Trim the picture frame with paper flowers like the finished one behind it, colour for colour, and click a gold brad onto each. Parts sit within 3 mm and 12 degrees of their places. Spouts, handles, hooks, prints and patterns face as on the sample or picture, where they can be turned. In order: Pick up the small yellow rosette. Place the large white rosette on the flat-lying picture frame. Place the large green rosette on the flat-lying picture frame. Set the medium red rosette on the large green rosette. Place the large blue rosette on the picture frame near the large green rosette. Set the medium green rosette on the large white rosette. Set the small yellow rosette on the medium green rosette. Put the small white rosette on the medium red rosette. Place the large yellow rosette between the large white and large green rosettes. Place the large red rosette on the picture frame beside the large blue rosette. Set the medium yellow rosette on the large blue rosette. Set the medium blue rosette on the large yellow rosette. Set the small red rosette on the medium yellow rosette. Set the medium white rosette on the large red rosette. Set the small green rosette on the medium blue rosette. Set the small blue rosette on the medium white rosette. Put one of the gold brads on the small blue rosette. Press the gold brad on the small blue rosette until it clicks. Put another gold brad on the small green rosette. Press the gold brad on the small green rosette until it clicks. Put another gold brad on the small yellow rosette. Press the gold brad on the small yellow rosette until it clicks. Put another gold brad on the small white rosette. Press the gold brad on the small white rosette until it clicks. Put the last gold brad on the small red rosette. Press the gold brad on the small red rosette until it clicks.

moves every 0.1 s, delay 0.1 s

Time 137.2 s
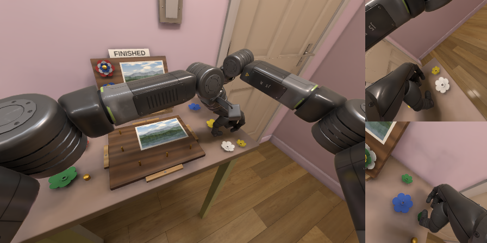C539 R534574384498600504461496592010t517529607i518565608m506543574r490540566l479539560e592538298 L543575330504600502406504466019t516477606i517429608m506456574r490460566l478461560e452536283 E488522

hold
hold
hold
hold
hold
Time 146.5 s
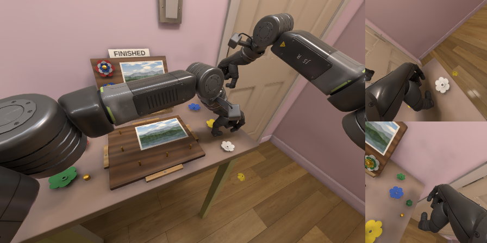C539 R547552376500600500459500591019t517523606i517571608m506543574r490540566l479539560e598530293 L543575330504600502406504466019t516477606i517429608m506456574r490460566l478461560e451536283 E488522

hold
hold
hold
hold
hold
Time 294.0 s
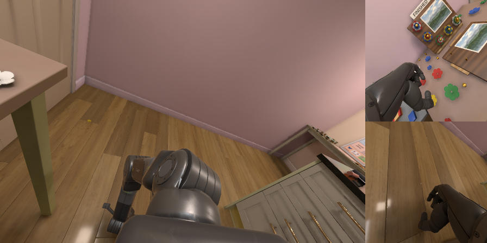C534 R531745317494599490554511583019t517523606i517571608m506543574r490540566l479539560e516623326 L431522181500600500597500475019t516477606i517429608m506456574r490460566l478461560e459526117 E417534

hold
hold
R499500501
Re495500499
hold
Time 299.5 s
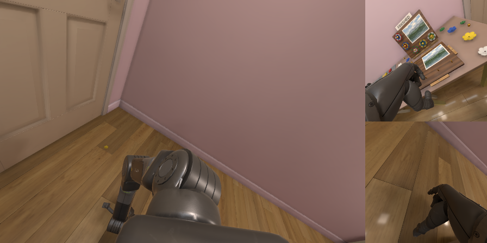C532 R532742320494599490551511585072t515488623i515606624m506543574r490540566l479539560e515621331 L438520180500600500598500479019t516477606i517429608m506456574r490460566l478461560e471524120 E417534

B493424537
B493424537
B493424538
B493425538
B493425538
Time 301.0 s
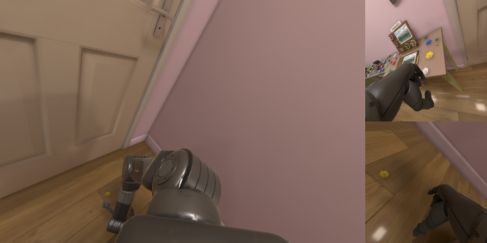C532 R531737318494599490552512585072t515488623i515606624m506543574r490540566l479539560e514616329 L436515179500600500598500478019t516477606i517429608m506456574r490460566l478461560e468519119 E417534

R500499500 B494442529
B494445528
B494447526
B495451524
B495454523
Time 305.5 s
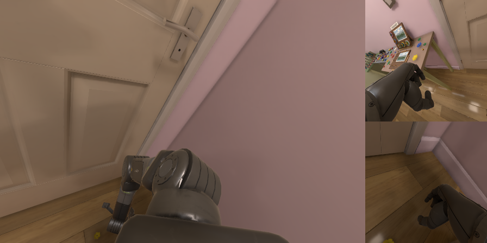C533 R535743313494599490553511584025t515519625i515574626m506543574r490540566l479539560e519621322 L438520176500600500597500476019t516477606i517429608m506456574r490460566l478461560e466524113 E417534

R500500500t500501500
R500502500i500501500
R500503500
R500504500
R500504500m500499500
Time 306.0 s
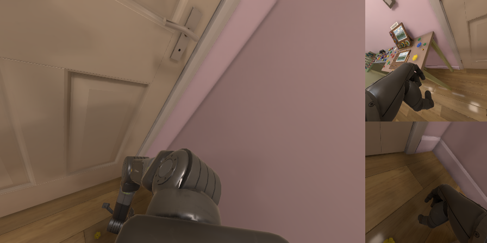C533 R535744314494599490553511584024t515520625i515573625m506544574r490540567l479539560e520622320 L438520176500600500597500476019t516477606i517429608m506456574r490460566l478461560e466524113 E417534

R500505499
R500506500501500500500
R500507500
R500508500
R500508500
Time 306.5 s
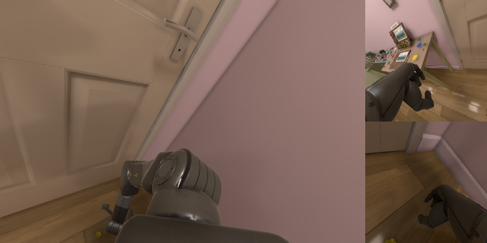C533 R535747313494599491553511584023t516520625i515573625m506543574r490540567l479539560e521624316 L438520176500600500597500476019t516477606i517429608m506456574r490460566l478461560e466524113 E417534

R500508500500500499500
R500508500
R500508500501500500500
R500507499501500500500
R500506500
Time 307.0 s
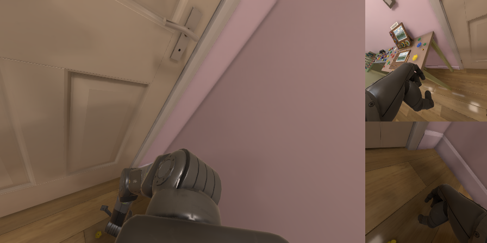C533 R535752313495600492553510584023t516520625i515573625m506543574r490540567l479539560e522627310 L438520176500600500597500476019t516477606i517429608m506456574r490460566l478461560e466524113 E417534

R500505500
R501504500
R500503500
R500503500
R500502500
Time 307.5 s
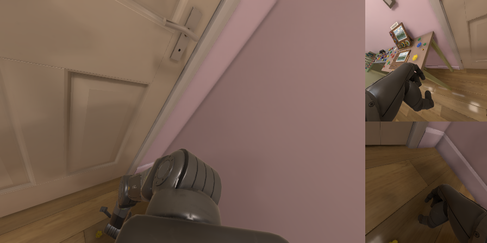C533 R535755314495600492553509584023t516520625i515573625m506543574r490540567l479539560e524629306 L438520176500600500597500476019t516477606i517429608m506456574r490460566l478461560e466524113 E417534

hold
R500500500
R500500500
hold
hold
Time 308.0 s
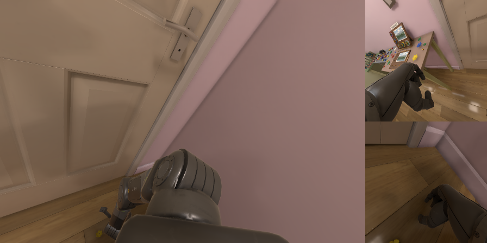C533 R535756313495600492553509584023t516520625i515573625m506543574r490540567l479539560e524629304 L438520176500600500597500476019t516477606i517429608m506456574r490460566l478461560e466524113 E417534

hold
hold
hold
hold
R500500500
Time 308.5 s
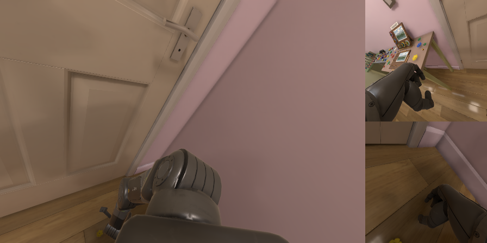C533 R535755313495600492553509584023t516520625i515573625m506543574r490540567l479539560e524629305 L438520176500600500597500476019t516477606i517429608m506456574r490460566l478461560e466524113 E417534

R500501500
hold
R500501500
R500501500
R500501500
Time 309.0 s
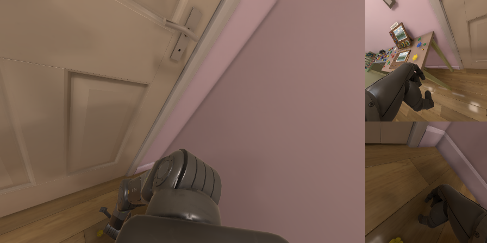C533 R535756314495600492553509584023t516520625i515573625m506543574r490540567l479539560e525630303 L438520176500600500597500476019t516477606i517429608m506456574r490460566l478461560e466524113 E417534

R500501500
hold
R500501500
R500499500
hold
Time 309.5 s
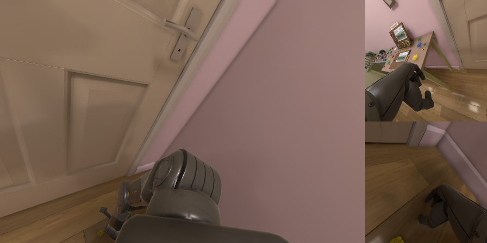C533 R535757314495600492553509584023t516520625i515572625m506543574r490540567l479539560e525630302 L438520176500600500597500476019t516477606i517429608m506456574r490460566l478461560e466524113 E417534

hold
hold
hold
hold
hold
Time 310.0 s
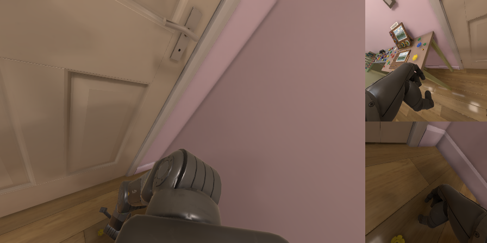C533 R535757314495600492553509584023t516520625i515573625m506543574r490540567l479539560e525630302 L438520176500600500597500476019t516477606i517429608m506456574r490460566l478461560e466524113 E417534

hold
hold
hold
hold
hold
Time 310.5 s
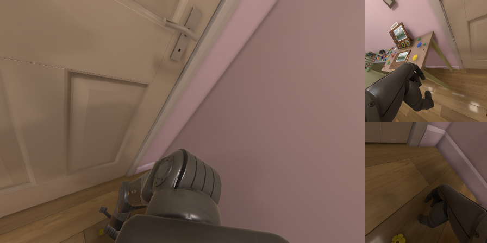C533 R535757314495600492553509584023t516520625i515573625m506543574r490540567l479539560e525630302 L438520176500600500597500476019t516477606i517429608m506456574r490460566l478461560e466524113 E417534

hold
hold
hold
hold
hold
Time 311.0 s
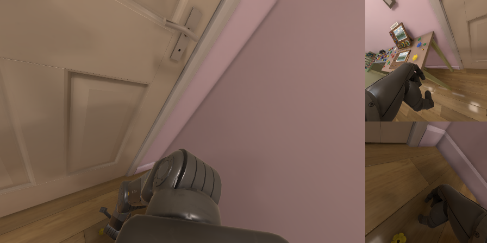C533 R535757314495600492553509584023t516520625i515573625m506543574r490540567l479539560e525630302 L438520176500600500597500476019t516477606i517429608m506456574r490460566l478461560e466524113 E417534

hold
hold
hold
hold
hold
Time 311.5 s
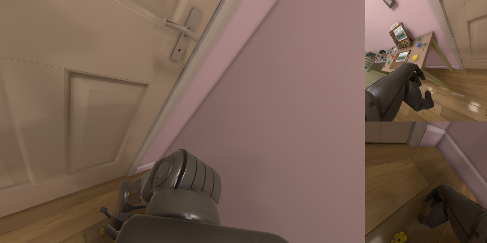C533 R535757314495600492553509584023t516520625i515573625m506543574r490540567l479539560e525630302 L438520176500600500597500476019t516477606i517429608m506456574r490460566l478461560e466524113 E417534

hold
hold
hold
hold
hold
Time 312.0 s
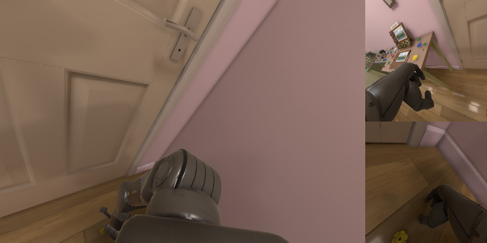C533 R535757314495600492553509584023t516520625i515573625m506543574r490540567l479539560e525630302 L438520176500600500597500476019t516477606i517429608m506456574r490460566l478461560e466524113 E417534

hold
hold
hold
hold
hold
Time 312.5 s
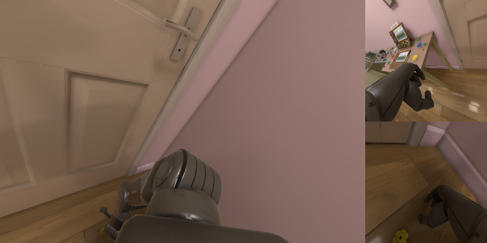C533 R535757314495600492553509584023t516520625i515573625m506543574r490540567l479539560e525630302 L438520176500600500597500476019t516477606i517429608m506456574r490460566l478461560e466524113 E417534

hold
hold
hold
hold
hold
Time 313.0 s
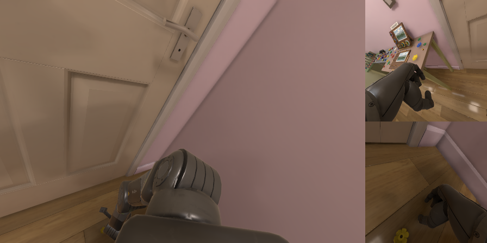C533 R535757314495600492553509584023t516520625i515573625m506543574r490540567l479539560e525630302 L438520176500600500597500476019t516477606i517429608m506456574r490460566l478461560e466524113 E417534

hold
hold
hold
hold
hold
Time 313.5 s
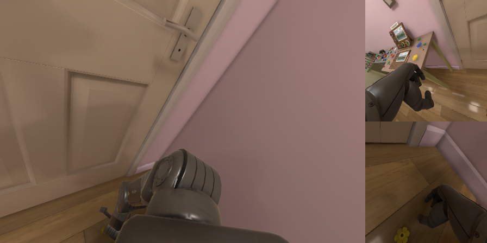C533 R535757314495600492553509584023t516520625i515573625m506543574r490540567l479539560e525630302 L438520176500600500597500476019t516477606i517429608m506456574r490460566l478461560e466524113 E417534

R500496500
R501491500501501499500
R503487499502503499500
R507485498502506498500
R509489498503508498500
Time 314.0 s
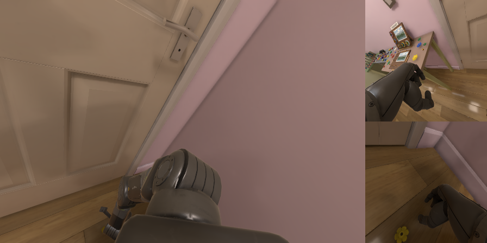C533 R536753313496600494556507583023t515520625i515573625m506543574r490540567l479539560e523628309 L438520176500600500597500476019t516477606i517429608m506456574r490460566l478461560e466524113 E417534

R510495498503508498500
R509499498502506498500
R505500499502504499500
hold
R501499500500501500500
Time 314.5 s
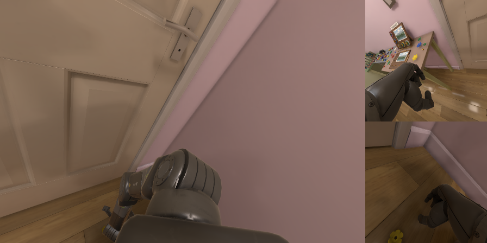C533 R540751313498600499565502576023t516520625i515573625m506543574r490540567l479539560e524628308 L438520176500600500597500476019t516477606i517429608m506456574r490460566l478461560e466524113 E417534

R500499500
hold
hold
hold
hold
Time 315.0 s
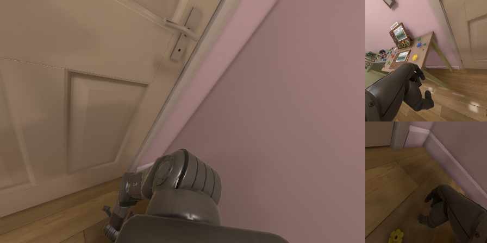C533 R540751313499600499565502576023t515520625i515573625m506543574r490540567l479539560e523628308 L438520176500600500597500476019t516477606i517429608m506456574r490460566l478461560e466524113 E417534

B501501499
B508504491
B521510478
B535517465
B545521455
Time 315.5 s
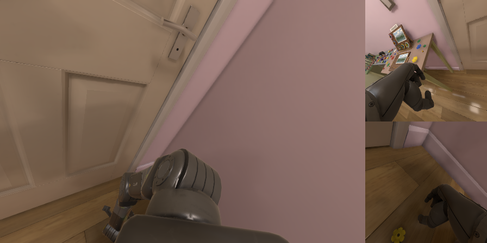C533 R537752312498600498567502574023t515520625i515573625m506543574r490540567l479539560e520628308 L433519178500600500597500474019t516477606i517429608m506456574r490460566l478461560e454524115 E417534

B551523449
B552524448
B548522452
B540518459
B529513470
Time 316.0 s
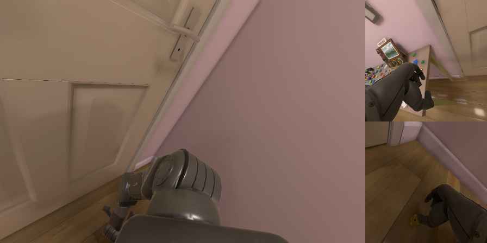C532 R532753315499600499568502574023t516520625i515573625m506543574r490540567l479539560e515630312 L424522182501600500596499473019t516477606i517429608m506456574r490460566l478461560e448526119 E417534

B514507485
hold
hold
hold
hold
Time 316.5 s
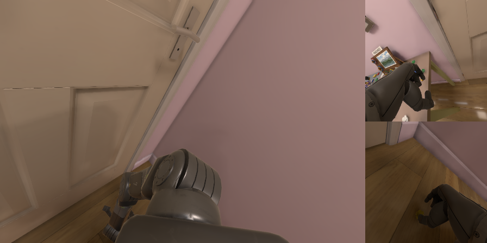C532 R539750312498600499565502576023t516520625i515573625m506543574r490540567l479539560e522627308 L437518176500600500597500476019t516477606i517429608m506456574r490460566l478461560e465522112 E417534

hold
hold
hold
hold
hold
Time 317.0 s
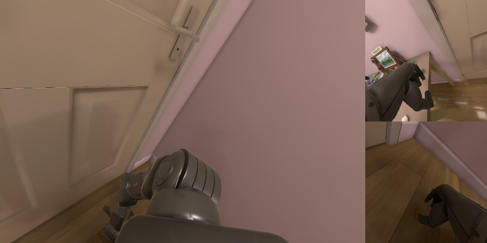C532 R538750312499600499565502576023t515520625i515573625m506543574r490540567l479539560e522627308 L436518176500600500597500476019t516477606i517429608m506456574r490460566l478461560e464523112 E417534

hold
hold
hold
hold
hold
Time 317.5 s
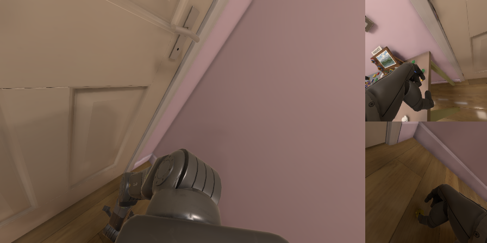C532 R538750312499600499565502576023t515520625i515573625m506543574r490540567l479539560e522627308 L436518176500600500597500476019t516477606i517429608m506456574r490460566l478461560e464523112 E417534

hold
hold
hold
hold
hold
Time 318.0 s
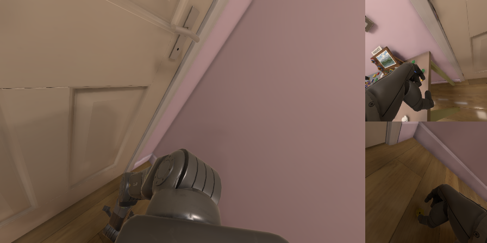C532 R538750312499600499565502576023t515520625i515573625m506543574r490540567l479539560e522627308 L436518176500600500597500476019t516477606i517429608m506456574r490460566l478461560e464523112 E417534

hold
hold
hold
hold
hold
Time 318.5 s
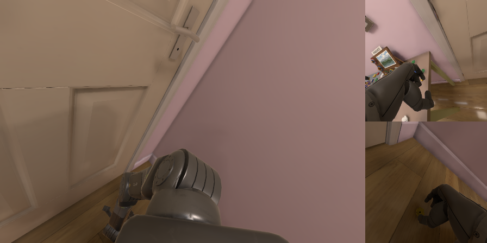C532 R538750312499600498565502576023t515520625i515573625m506543574r490540567l479539560e522627308 L436518176500600500597500476019t516477606i517429608m506456574r490460566l478461560e464523112 E417534

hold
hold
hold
R501502499
R501506498
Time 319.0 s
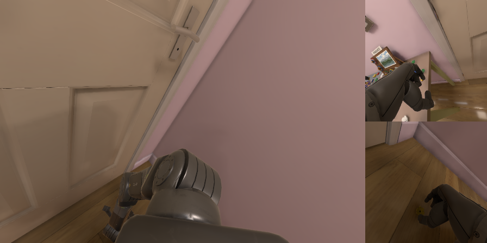C532 R538750312499600499565502576023t516520625i515573625m506543574r490540567l479539560e522627307 L436518176500600500597500476019t516477606i517429608m506456574r490460566l478461560e464523112 E417534

R501509497
R501510498
R501509498
R500507499t500504500i500498500
R501504500t500506500i500496500
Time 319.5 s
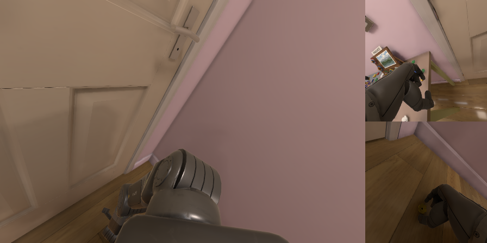C532 R539755311499600498565502576022t516521625i515573625m506543574r490540567l479539560e525630297 L436518175500600500597500476019t516477606i517429608m506456574r490460566l478461560e464523112 E417534

R501502501
Rt499505500i499496500
R501499501i499496500
R501499501t500501499i500499500r500500499
Rt500503499i500497499m500500498r500500498l500500499
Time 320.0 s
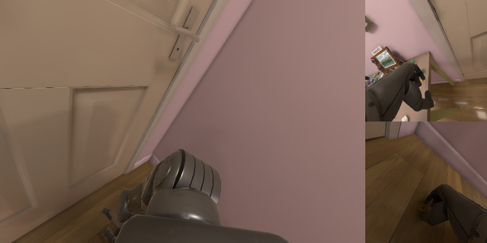C532 R539756311499600498565502576013t515527625i515568625m506543574r490540566l479539560e526631295 L436518176500600500597500476019t516477606i517429608m506456574r490460566l478461560e464523112 E417534

Rt500504499r500500497l500500498
Rm500500497
Rt500502500r500501498l500501498
hold
R500499500
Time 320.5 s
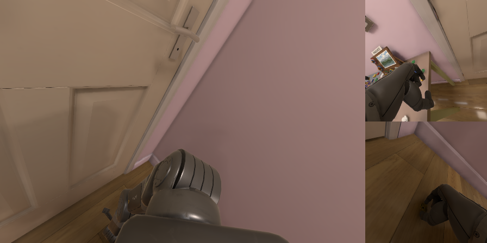C532 R539756311499600499565502576010t515530624i515566625m507543571r490541563l479540557e526631295 L436518176500600500597500476019t516477606i517429608m506456574r490460566l478461560e464523112 E417534

R500498500
R499497500m500501499
R500495501
R500493500
R500490500
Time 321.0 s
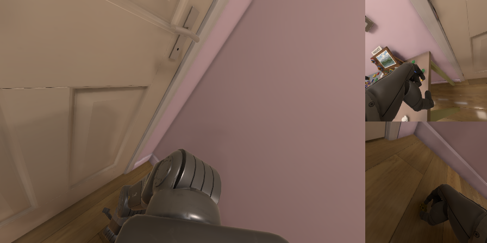C532 R539754311499600499565502576010t515530624i515566625m507544570r490541563l479540557e524630300 L436518176500600500597500476019t516477606i517429608m506456574r490460566l478461560e464523112 E417534

R499487500
R500485501
R500486500
R501489500
R500494500
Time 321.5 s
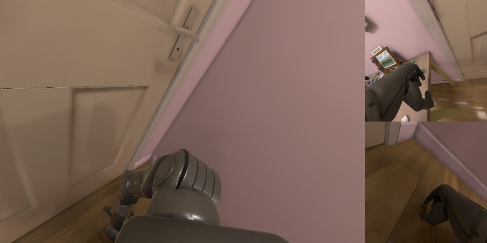C532 R539748311499600499565502576011t515530624i515566625m507544570r490541563l479540557e521626310 L436518176500600500597500476019t516477606i517429608m506456574r490460566l478461560e464523112 E417534

hold
R500499500
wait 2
R498497500e501497500 L502495500
R495491501500500501500e505489498 L504487500500500501500e503490500
R494482501500500502500e509479494 L506477500e505481501
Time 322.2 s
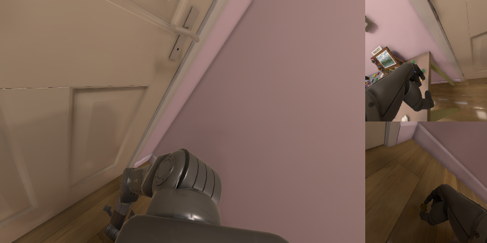C532 R539747311499600499565502576011t515530624i515566625m507544570r490541563l479540557e521625311 L436518175500600500597500476019t516477606i517429608m506456574r490460566l478461560e464522112 E417534

R496474501e511472493 L506470500500500502500e505477503
R499471499e511470493 L503470500e503477504
R501474500e511473491 L500475500e503480504
R501477500e510475488 L499478500e503481503
R502479500e510477484 L499480500e503483503
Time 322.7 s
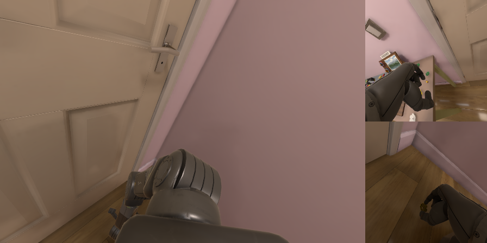C534 R525749314497600499565503576011t515530624i515566625m507544570r490541563l479540557e515625310 L427519177498600500597502477019t516477606i517429608m506456574r490460566l478461560e457524116 E417534

R503479499e511477481 L499481500500500500500e503483503
R504481499e513478477 L499483501500500499500e503485503
R505485499500500499500e515482462 L498488501e505486501
R506493499e513491461 L497496501500500499500e504493499
R505497499500500499500e507498477 L497501500
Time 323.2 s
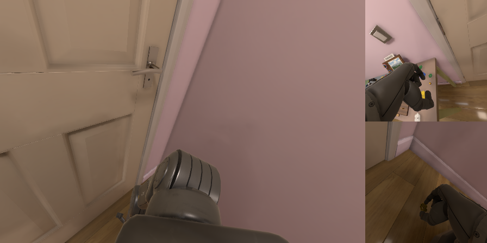C535 R514754310498600498564503577011t515530624i515566625m507544570r490541563l479540557e509629291 L413525173500600500597500477019t516477606i517429608m506456574r490460566l478461560e447531112 E417534

R502500501e501501496
hold
R498500501500500500500
R499499501
E504500
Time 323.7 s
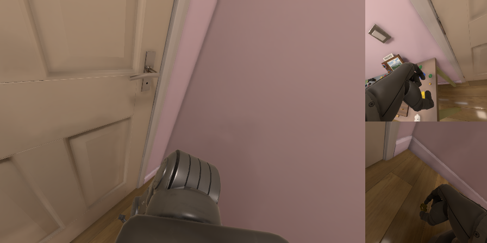C534 R515762315499600498564502577011t515530624i515566625m507544570r490541563l479540557e510637295 L414533178500600500597500477019t516477606i517429608m506456574r490460566l478461560e448539117 E417534

E518499
E543497
E572494
E601491
E626489
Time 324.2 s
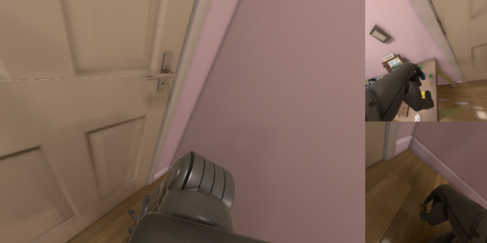C535 R524761313498600498572502569011t515530624i515566625m507544570r490541563l479540557e517637294 L409533188500600500594500467019t516477606i517429608m506456574r490460566l478461560e436539124 E428533

E647488
E661487
E667486
E666486
E659487
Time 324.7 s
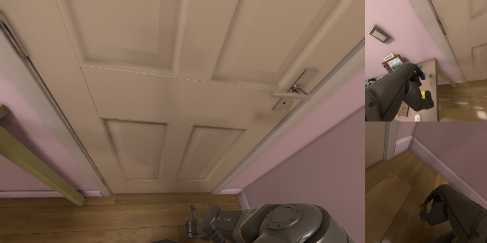C544 R571755277498600500600502502011t515530624i515566625m507544570r490541563l479540557e552631267 L401527263500600500547500412019t516477606i517429608m506456574r490460566l478461560e378533198 E475530

E645488
E624490
E597492
E566494
hold
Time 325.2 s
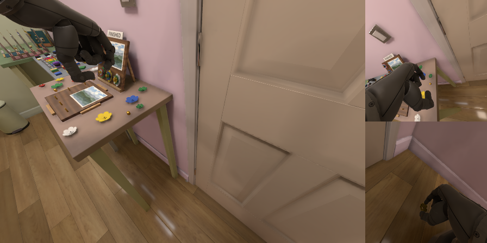C544 R585759211498600502574502433011t515530624i515566625m507544570r490541563l479540557e565634217 L453530319500600500473500404019t516477606i517429608m506456574r490460566l478461560e391536287 E515526

hold
hold
hold
hold
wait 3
B500504498
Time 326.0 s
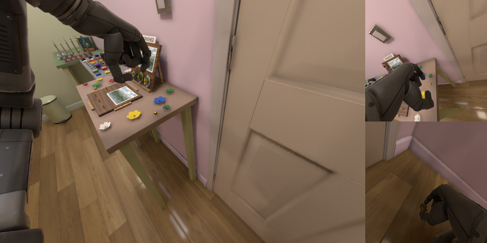C542 R585758194499600502562502421011t515530624i515566625m507544570r490541563l479540557e566634204 L471530322500600500458500409019t516477606i517429608m506456574r490460566l478461560e405536301 E520526

B499511495
B498518493
B498524491
B498530488
B497536485
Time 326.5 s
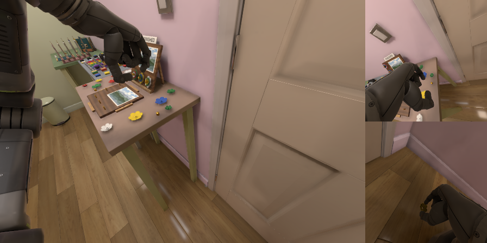C542 R580759196498600502561503421011t515530624i515566625m507544570r490541563l479540557e559634205 L468530325500600500456500410019t516477606i517429608m506456574r490460566l478461560e400536306 E520526

B497541483
B497546481
B497550479
B496555477
B496560476
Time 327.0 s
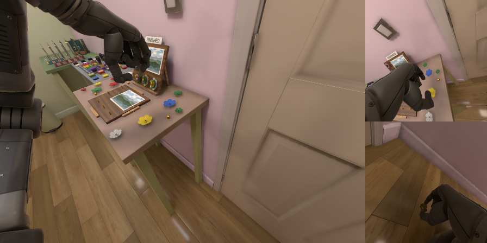C542 R577758195498600502559502419011t515530624i515566625m507544570r490541563l479540557e556633205 L469529326500600500455500411019t516477606i517429608m506456574r490460566l478461560e399535309 E520526

B496563475
B496566473
B496568472
B496570471
B496572470
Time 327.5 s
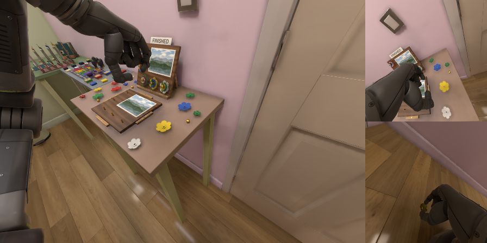C542 R576759196498600502560502420011t515530624i515566625m507544570r490541563l479540557e553634206 L466530326500600500455500410019t516477606i517429608m506456574r490460566l478461560e396536309 E520526

B495573470
B495573470
B496574470
B496572470
B496571471
